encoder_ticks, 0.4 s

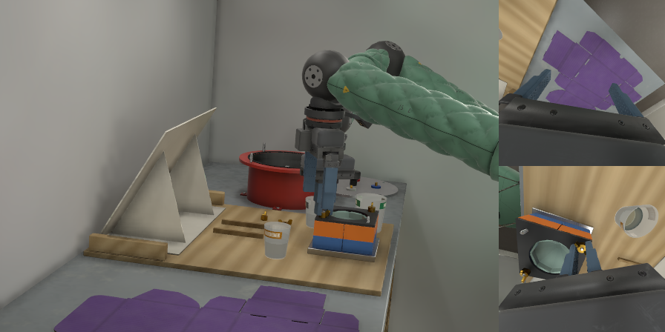R joints 127 40 -118 111 -66 78 -35, 706 -144 112, 1 0 -100, 99 13 1, 15. L joints 112 39 -91 89 106 -103 51, 824 197 234, 0 0 -100, 0 100 0, 110. Torso joints 457. Base. Camera 1236 1571 576, -20 -96 -21, -98 19 7
3489,2499,705,3312,1299,2931,1645,15,3318,2492,1012,3058,3258,881,2633,110,457,0,0,2048

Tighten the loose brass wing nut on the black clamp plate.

3544,2469,630,3309,1340,2884,2175,0,3318,2492,1012,3057,3258,881,2632,110,456,0,0,2048
